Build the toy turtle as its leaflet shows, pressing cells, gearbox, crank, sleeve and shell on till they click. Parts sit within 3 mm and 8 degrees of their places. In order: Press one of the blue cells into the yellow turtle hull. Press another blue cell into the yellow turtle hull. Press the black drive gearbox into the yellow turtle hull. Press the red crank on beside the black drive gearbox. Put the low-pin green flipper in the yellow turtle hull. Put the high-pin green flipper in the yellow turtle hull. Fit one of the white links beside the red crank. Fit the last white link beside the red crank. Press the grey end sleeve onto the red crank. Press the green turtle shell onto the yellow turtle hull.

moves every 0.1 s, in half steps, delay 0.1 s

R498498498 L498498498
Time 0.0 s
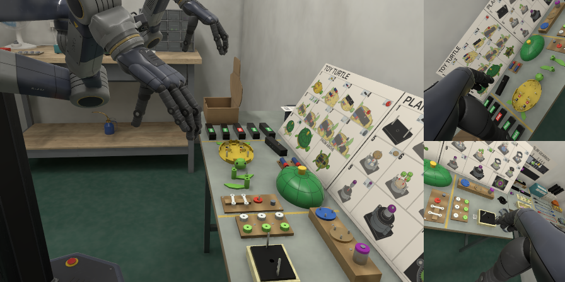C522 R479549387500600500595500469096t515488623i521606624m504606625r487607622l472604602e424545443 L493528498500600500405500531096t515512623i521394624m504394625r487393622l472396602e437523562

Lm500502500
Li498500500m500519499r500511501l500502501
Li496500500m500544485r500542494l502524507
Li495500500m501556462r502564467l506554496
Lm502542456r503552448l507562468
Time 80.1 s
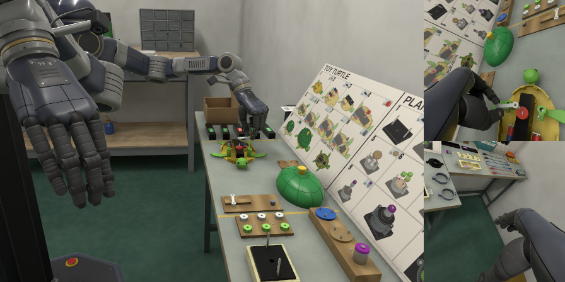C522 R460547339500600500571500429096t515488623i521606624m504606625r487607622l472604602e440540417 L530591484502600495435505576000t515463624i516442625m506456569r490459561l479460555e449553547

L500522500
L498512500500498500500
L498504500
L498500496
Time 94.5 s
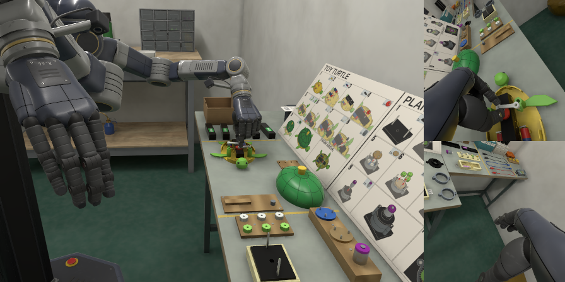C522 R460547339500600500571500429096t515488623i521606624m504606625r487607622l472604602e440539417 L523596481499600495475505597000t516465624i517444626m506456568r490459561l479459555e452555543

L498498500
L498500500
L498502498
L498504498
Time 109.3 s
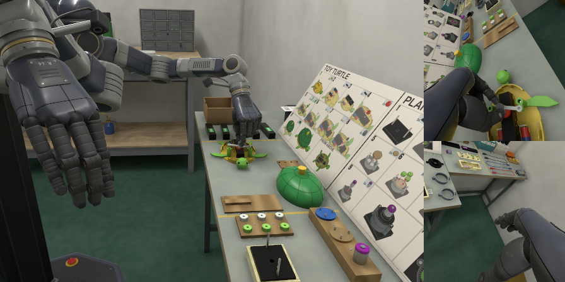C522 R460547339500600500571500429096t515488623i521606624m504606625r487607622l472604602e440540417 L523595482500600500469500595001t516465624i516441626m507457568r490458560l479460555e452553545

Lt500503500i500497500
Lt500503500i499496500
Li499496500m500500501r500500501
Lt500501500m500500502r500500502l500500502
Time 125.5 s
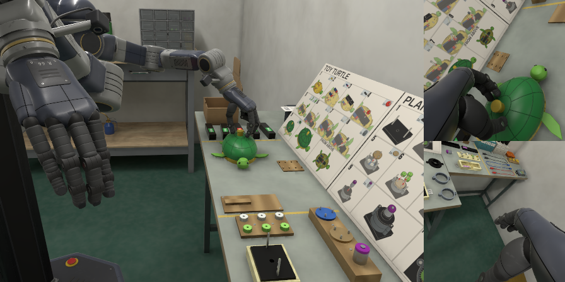C522 R460547339500600500571500429096t515488623i521606624m504606625r487607622l472604602e440540417 L524589488500600500408500540035t515479624i524428625m506429625r490458560l478460555e444545555

L496480498r500500502l500500502e506486499
L496460498r500500502l500500502e510470501
L498440500r500500502
L498430498r500500502
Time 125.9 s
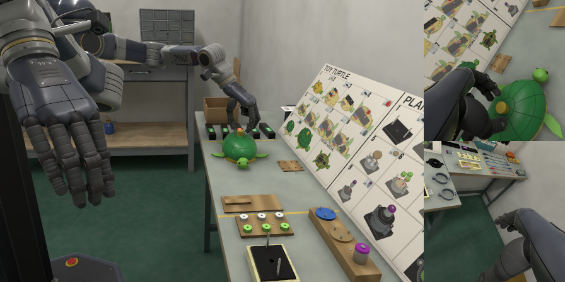C522 R460547339500600500571500429096t515488623i521606624m504606625r487607622l472604602e440539417 L523584489500600500408500540035t515478624i524428625m506429625r490459564l478461559e444541555

L498438498r500501501
L498454498r500501501
L498476500
hold
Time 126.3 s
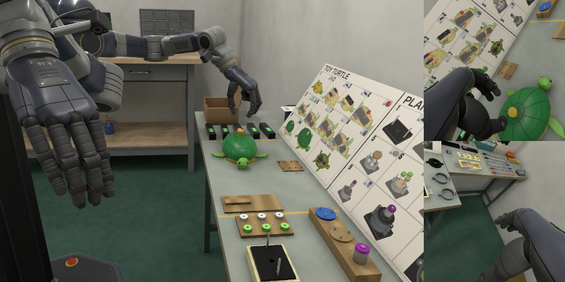C522 R460547339500600500571500429096t515488623i521606624m504606625r487607622l472604602e440540417 L523573488500600500408500540035t515478624i524428625m506429625r490460566l479461559e446535556

hold
hold
hold
hold
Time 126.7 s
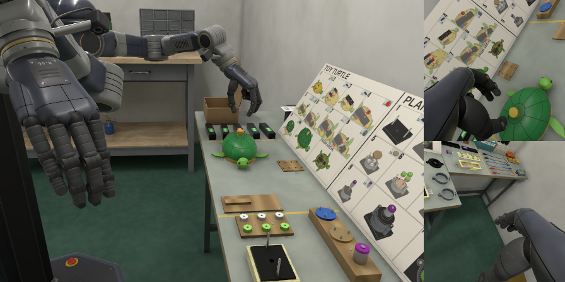C522 R460547339500600500571500429096t515488623i521606624m504606625r487607622l472604602e440540417 L524572489500600500408500540035t515478624i524428625m506429625r490460566l479461559e446535556

hold
hold
hold
hold
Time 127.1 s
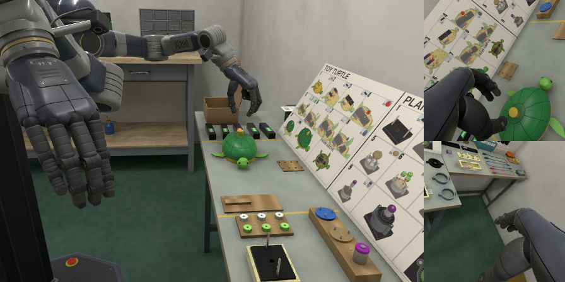C522 R460547339500600500571500429096t515488623i521606624m504606625r487607622l472604602e440540417 L524572489500600500408500540035t515478624i524428625m506429625r490460566l479461559e446535556

done
